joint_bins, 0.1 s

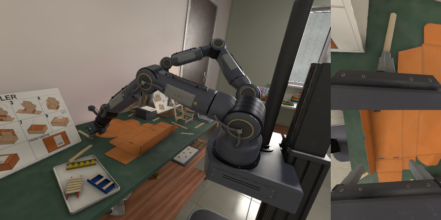R joints 5 42 30 86 -33 64 -54, 516 -86 209, 0 17 -99, 100 -1 0, 110. L joints -2 77 -11 51 -25 15 18, 777 189 18, 62 -1 -78, -1 -100 0, 0. Torso joints 537. Base. Camera 67 736 461, 42 -85 -30, -88 -47 9

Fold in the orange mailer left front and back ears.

128 128 128 128 128 128 128 255 126 124 124 139 128 121 131 0 128 128 128 128
